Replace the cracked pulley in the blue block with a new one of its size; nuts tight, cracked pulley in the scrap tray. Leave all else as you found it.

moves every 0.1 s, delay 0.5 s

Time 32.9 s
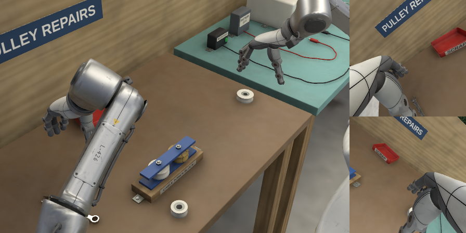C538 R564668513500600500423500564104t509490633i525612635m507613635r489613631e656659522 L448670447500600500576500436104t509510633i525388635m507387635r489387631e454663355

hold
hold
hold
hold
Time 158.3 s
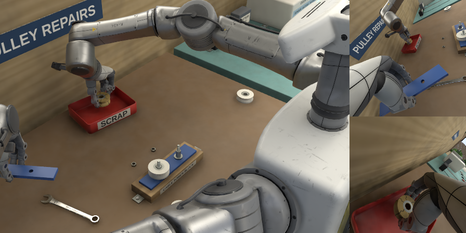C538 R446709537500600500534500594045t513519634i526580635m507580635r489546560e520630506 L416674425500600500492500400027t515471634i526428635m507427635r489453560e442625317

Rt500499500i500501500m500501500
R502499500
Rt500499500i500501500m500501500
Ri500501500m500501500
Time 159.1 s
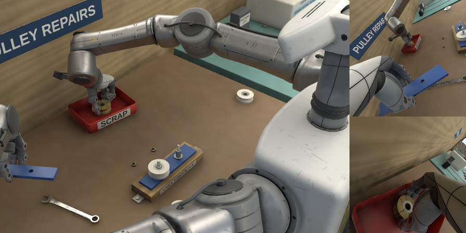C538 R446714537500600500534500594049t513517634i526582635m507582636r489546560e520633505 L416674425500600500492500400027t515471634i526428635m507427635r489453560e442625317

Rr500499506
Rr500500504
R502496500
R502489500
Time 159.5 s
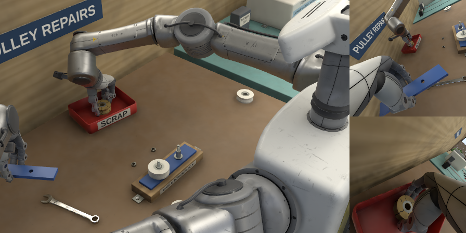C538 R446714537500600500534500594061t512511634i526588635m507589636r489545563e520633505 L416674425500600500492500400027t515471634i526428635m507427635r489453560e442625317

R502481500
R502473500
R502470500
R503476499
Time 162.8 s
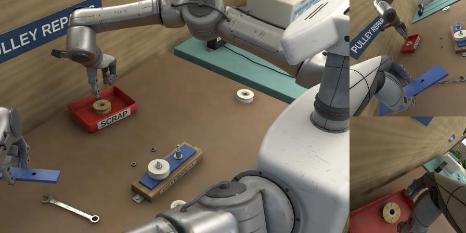C538 R452695532500600500534500594064t512511634i526591635m507591636r489543571e529620502 L421675421501600500492500400027t515471634i526428635m507427635r489453560e448624312

B487500500
hold
hold
hold
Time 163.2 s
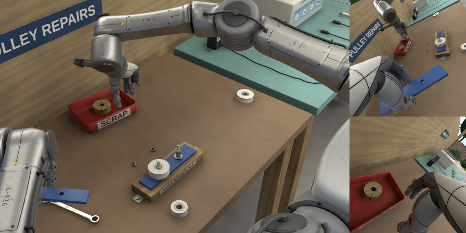C538 R470693517500600500534500594064t512511634i526591635m507591636r489543571e545620488 L439673405500600500492500400027t515471634i526428635m507427635r489453560e464625299

hold
hold
hold
hold
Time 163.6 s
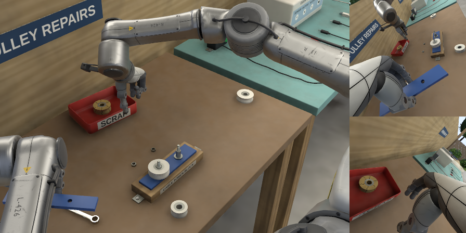C538 R471695516500600500534500594064t512511634i526591635m507591636r489543571e547621486 L440675405500600500492500400027t515471634i526428635m507427635r489453560e466625297

hold
R502499500
hold
R507498502500498500500t499497500i500503500m499504500
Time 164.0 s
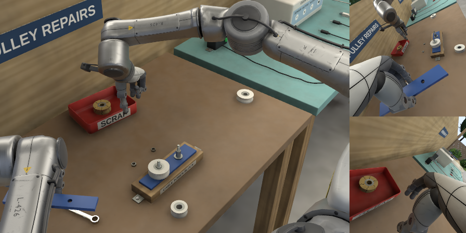C538 R472694516500600500534500594064t512511634i526591635m507591636r489543571e547620486 L441674404500600500492500400027t515471634i526428635m507427635r489453560e467625296

R515499506500495500500t499496500i500505500m499505500
R527499512500491500500m500504500
R540498517500486500500
R550498520499482500500t500499500
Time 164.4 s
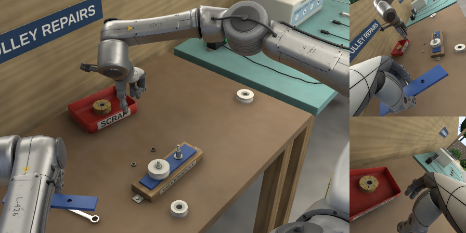C538 R471694516500600500534500594064t512511634i526591635m507591636r489543571e547620486 L441674404500600500492500400027t515471634i526428635m507427635r489453560e467625296

R554498521499481500500
R554499521499481500500
R554499521500480500500
R554499521500480500500
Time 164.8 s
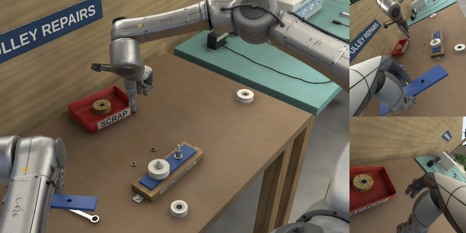C538 R481694520500600501521499598073t511507634i526596635m507596636r489543571e558612497 L441674404500600500492500400027t515471634i526428635m507427635r489453560e467625297

R555499522499480499500
R555500522499481499500
R555500523500481500500e565497513
R554499522500480500500
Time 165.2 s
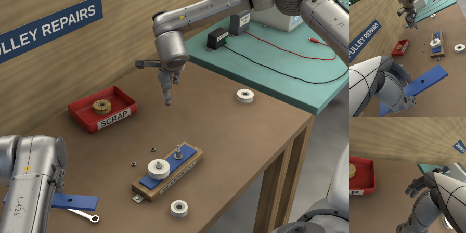C538 R503694529499600501492499600073t511506634i526596635m507596636r489543571e584603512 L441674404500600500492500400027t515471634i526428635m507427635r489453560e467625296

R554499522499480500500
R554500522499481499500
R554500522500481500500
R551505521500481500500
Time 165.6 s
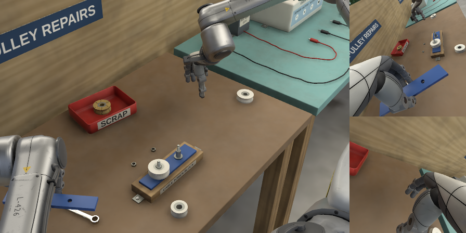C538 R526694539500600501464499593073t511506634i526596635m507596636r489543571e612600520 L441674404500600500492500400027t515471634i526428635m507427635r489453560e467625296

R546514518500483500500
R534518514500487500500
R522518509500492500500
R511512503
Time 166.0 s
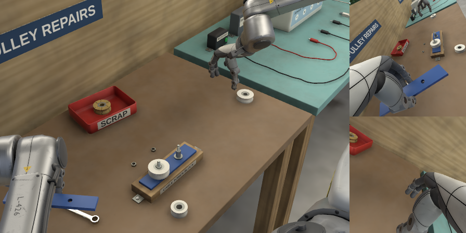C538 R549694548500600500438500579073t511506634i526596635m507596636r489543571e642603520 L441674404500600500492500400027t515471634i526428635m507427635r489453560e467625297

R504505500500499500500
hold
hold
hold
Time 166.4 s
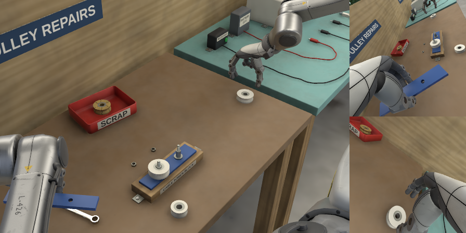C538 R564701554500600500424500565073t511506634i526596635m507596636r489543571e656608518 L441674404500600500492500400027t515471634i526428635m507427635r489453560e466625297

hold
hold
R499499498
hold
hold
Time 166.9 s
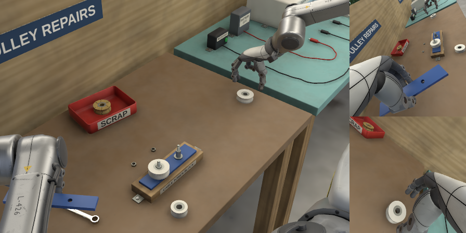C538 R565702554500600500423500564073t511506634i526596635m507596636r489543571e657609518 L441674404500600500492500400027t515471634i526428635m507427635r489453560e466625297

hold
R500506499e491499503
R499512499
R499515499
R499515499
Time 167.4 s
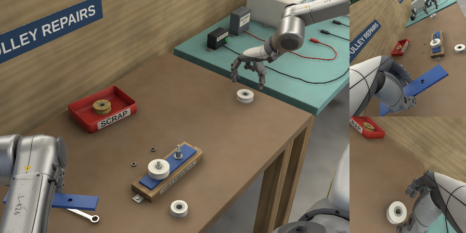C538 R564702554500600500423500564073t511506634i526596635m507596636r489543571e657609518 L441674404500600500492500400027t515471634i526428635m507427635r489453560e466625297

R500515499
R501514499
R501512499
R501511499500500500500
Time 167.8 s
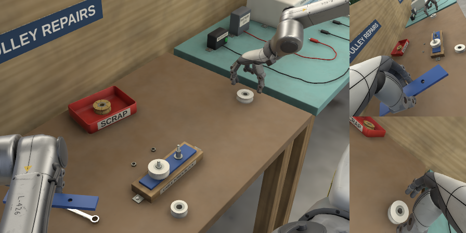C538 R564707554500600500424500564073t511506634i526596635m507596636r489543571e654609519 L441674404500600500492500400027t515471634i526428635m507427635r489453560e466625297

R501506499
hold
hold
Rt500501500i500498500m500498500
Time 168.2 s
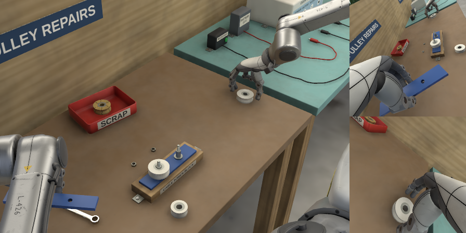C538 R563713554500600500423500564073t511506634i526596635m507596636r489543571e651611520 L441674404500600500492500400027t515471634i526428635m507427635r489453560e466625297

Rt501504500i500494500m500495500
Rt501508500i500491500m500492500
Rt502510500i500490500m500490500
Rt502510500i500490500m500489500
Rt502510500i500490500m500489500
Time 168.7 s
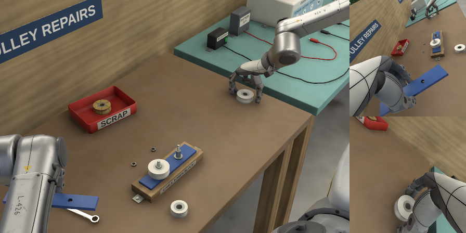C538 R564715554500600500423500564073t511506634i526595635m507595636r489543571e650612521 L441674404500600500492500400027t515471634i526428635m507427635r489453560e466625297

Rt502509500i500495500m500494500
Rt500501500i499500500m500499499
Rt500506499i499499499m500498498r500500499
Rt501510498i499496499m500495498r500500497
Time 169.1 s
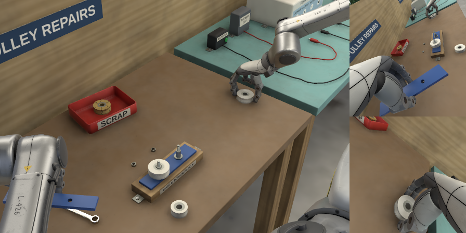C538 R564715554500600500423500564050t513517634i526583635m507584636r489543571e650612521 L441674404500600500492500400027t515471634i526428635m507427635r489453560e466625297

R500498499t501511498i500495499
R500494499t500511498i500493499m500492498r500500497
R501487499t500510499r500500497
R501479499t500510499m499493499r500500497
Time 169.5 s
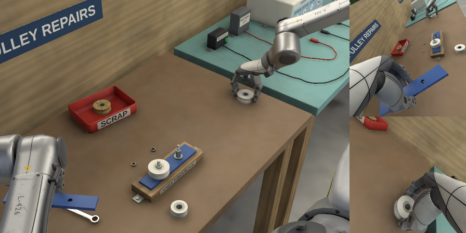C538 R564715554500600500423500564048t513518634i526581635m507582635r489543571e650612521 L441674404500600500492500400027t515471634i526428635m507427635r489453560e466625297

R501471499t500511499r500501497
R500463499t500512499r500501497
R501459499t500512498r500501497e512489492
R501466499t500512498r500501497
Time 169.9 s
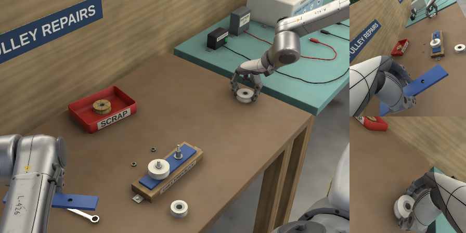C538 R563713554500600500423500564045t513519634i526580635m507581635r489544567e651611520 L441674404500600500492500400027t515471634i526428635m507427635r489453560e466625297

R500477499t500511498r500501498
R500489499t500511498r500502499
Rt500511498
Rt500511498
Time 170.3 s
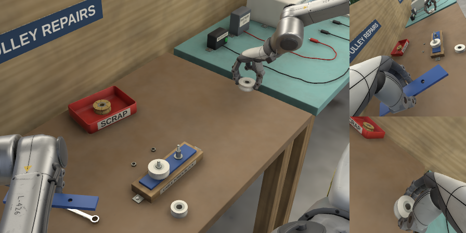C538 R564699554500600500424500564045t513519634i526580635m507581636r489545563e657607517 L441674404500600500492500400027t515471634i526428635m507427635r489453560e466625297

Rt500511499
R500498498t500511499
R496499492t500511499
R490499484500499500500t500511498
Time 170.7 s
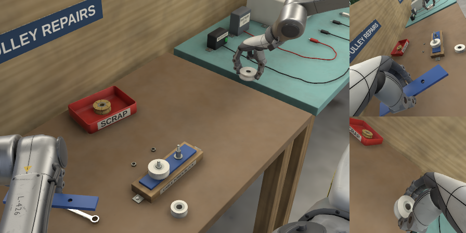C538 R563693554500600500423500564045t513519634i526580635m507581636r489547560e659606516 L441674404500600500492500400027t515471634i526428635m507427635r489453560e466625297

R482499472t500511498 Lt504486496m499507497
R475499462500499500500t500511498 Lt504486496
R471499457t500511499e470490506 Lt504486496
R470499455500498500500t500511499e466490506 Lt504486497m500507498
R469499454t500511499e462490505
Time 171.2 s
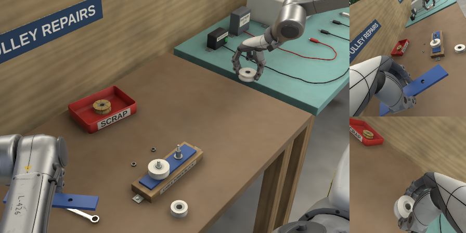C538 R561693551500600500423500564045t513519634i526580635m507581636r489547560e658606516 L441674404500600500492500400027t515471634i526428635m507427635r489453560e466625297

R470500453500498500500t500511498m500494498e458490504
R470499454t500511498
R470499454500499500500t500511498
R470500454499498500500t500511499
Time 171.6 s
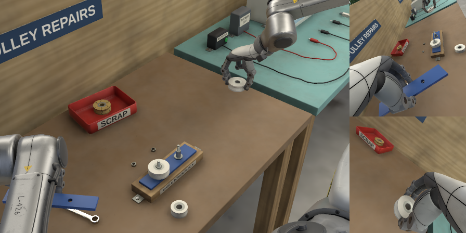C538 R549693534500600500422500563045t513519634i526580635m507581636r489547560e647602518 L441674404500600500492500400027t515471634i526428635m506427634r489453560e466625297

R470500454t500511499
R470500454500498500500t500511499e447496494
R470500455t500512499e446495491
R470499454500499500500t500512499e446497488
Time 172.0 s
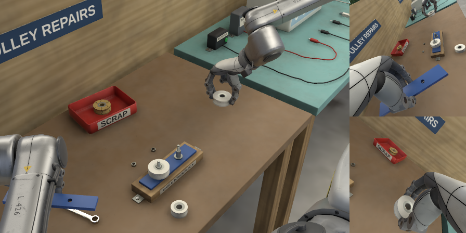C538 R536693515500600500421500561045t513519634i526580635m507580635r489547560e630599520 L441674404500600500492500400027t515471634i526428635m507427635r489453560e466625297

R471499455500499500500t500512499e448500486
R473500458500498501500t499512498e452501484
R475500462t499512498
R482499472t499512498
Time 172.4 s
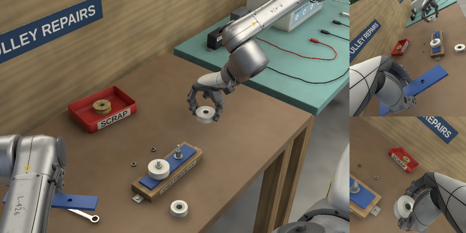C538 R523693496500600500419500559045t513519634i526580635m507580635r489547560e608597518 L441674404500600500492500400027t515471634i526428635m507427635r489453560e466625297

R489499482499499500500t499511499
R496499492t499511499
Rt499511498
Rt499512498i499495500m500494499
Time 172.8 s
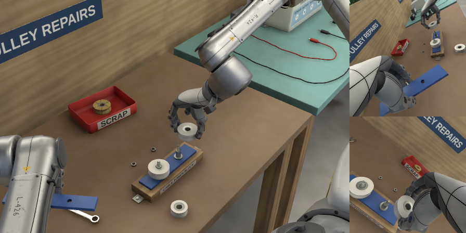C538 R510694478500600500418500558045t513519634i526580635m507581635r489547560e588596511 L441674404500600500492500400027t515471634i526428635m507427635r489453560e466625297

R502499500t499512498
Rt499511498
Rt499511498i499494499
R502499501t499511498
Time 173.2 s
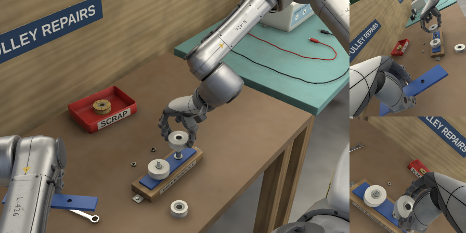C538 R507694473500600500418500557045t513519634i526580635m507580635r489547560e583597509 L441674404500600500492500400027t515471634i526428635m507427635r489453560e466625297

R503499501t499511498
R503499501t499511498
Rt499511498
Rt499511499
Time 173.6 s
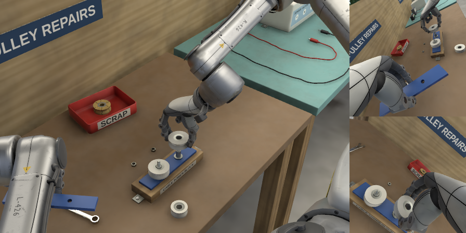C538 R507694473500600499418500557045t513519634i526580636m507581636r489547560e583597509 L441674404500600500492500400027t515471634i526428635m507427635r489453560e467625297

Rt499511499
R501501500501500501500t499511499
R500504500502500502500t499512498
R500507499503500502500t499512498
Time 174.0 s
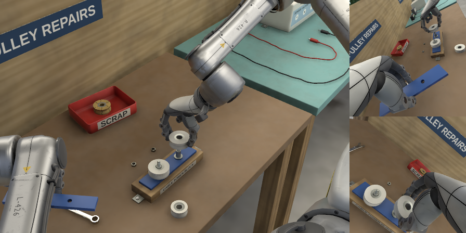C538 R507694473500600499418500557045t513519634i526580635m507580636r489547560e584597509 L441674404500600500492500400027t515471634i526428635m507427635r489453560e466625297

R500508499t499512498
R501508500t499511498
R502508501500500501500t499511498
R502508500t499511498
R502508500t498511498
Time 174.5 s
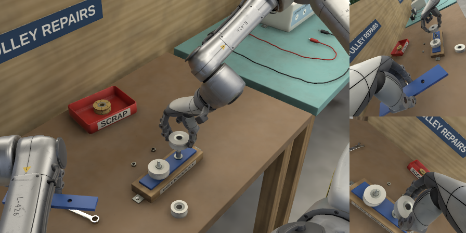C538 R507695473498600501418498557045t513519634i526580635m507580636r489547560e582598509 L441674404500600500492500400027t515471634i526428635m507427635r489453560e466625297

R501508500t498511499
R501509500t498511499
R501510500t498511499
R502509500t498512498
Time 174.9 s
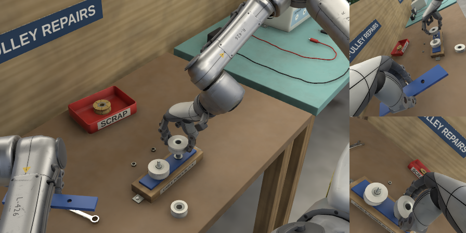C538 R507699473498600502418497557045t513519634i526580635m507580636r489547560e580601509 L441674404500600500492500400027t515471634i526428635m507427635r489453560e466625297

R502507500t498512498
Rt498512498
Rt498511498
Rt498511498
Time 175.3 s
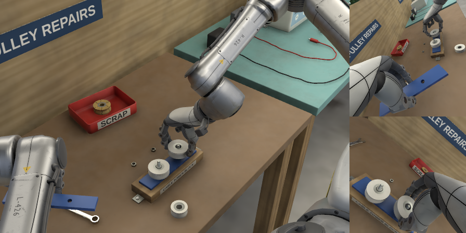C538 R507703473497600503418497557045t513518634i526580635m507580636r489547560e578604509 L441674404500600500492500400027t515471634i526428635m507427635r489453560e466625297

Rt498511498
Rt499506499i500497499m500497499 L505499504500498500500
Rt500500501i500500501m500500501 L511501510500496500500
R501495500t500499500i500501500m500501500 L519503518500492500500
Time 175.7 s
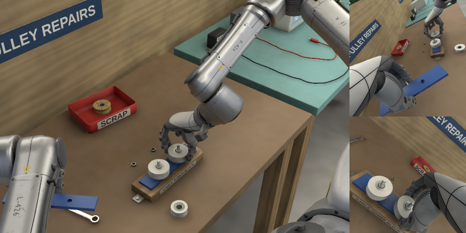C538 R507706473497600502418496557045t513519634i526580635m507580636r489547560e578605509 L441674404500600500492500400027t515471634i526428635m507427635r489453560e466625297

R502488501 L527505527500487500500
R502479501i500501499m500501499e506484496 L534506534500484501500
R502471500t500499500i500502500m500502500e509478495 L538508537500482501500
R506469508t499495500i500505500m500506500e519481501 L539508538501481500500
R513473522500499499500t499491500i500509500m500510500r500498505 L539508539501481500500
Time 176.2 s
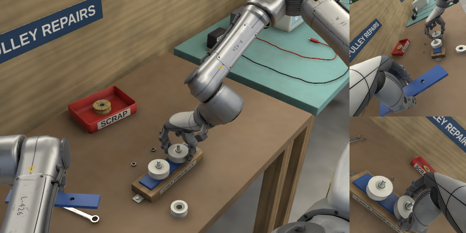C538 R507705473497600503418496557048t513517634i526581636m507581636r489547560e578605509 L443675407500600500496500400027t515471634i526428635m507427635r489453560e466625298

R520480535499498499500t498491500i500510500m500510500r500499505 L540508540500481500500
R525489543t499496500r500499506 L540508541500481500500
R527495545499498500500m500502500r500499505 L539508540500482501500
R527496545499497499500t500501500r500498505e548502513 L538509538500482501500
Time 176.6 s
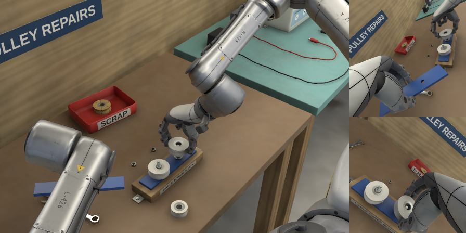C538 R507696474497600503418496557051t513516634i526583635m507583636r489547560e583597509 L457678421500600499520499402027t515471634i526428635m507427635r489453560e460631310

R526496545 L538508538501481500500
R526495544500498499500 L538508538501481500500
R525496542500498499500 L535509535500483500500e512509568
R523496539499498500500 L531510530500486500500
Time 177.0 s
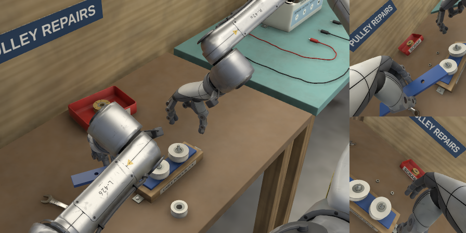C538 R515689489498600502417497555070t512507634i526593635m507594636r489545567e604595516 L473682438500600499546499411027t515471634i526428635m507427635r489453560e454641334

R518497531499499500500 L524511523500490500500
R512497521500499500500 L518513518
R506497510 L513514513
R502498503 L509512509
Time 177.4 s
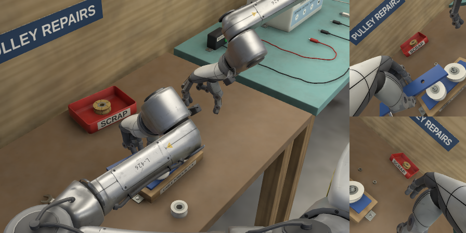C538 R526688508499600501415499552069t512508634i526593635m507594636r489543571e624596519 L489686454500600500568500427027t515471634i526428635m507427635r489453560e457647364

R501499499e496498500 L506508506
hold
hold
hold
